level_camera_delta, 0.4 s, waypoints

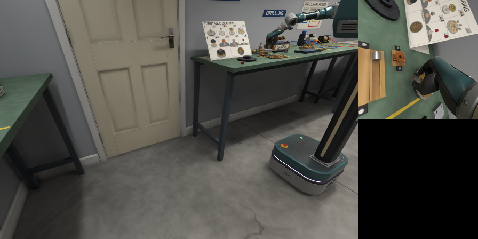R 764 181 1540, 6 96 25, -97 0 23, 6, tips 15 31 124, 15 60 125, 7 45 63, -10 43 56, -22 42 51. Base. Camera 1100, -1 50 87, 100 2 0

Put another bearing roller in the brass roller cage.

R489503548500466501494t501514496i502485494m500500500r500500500l500500500 B500500500
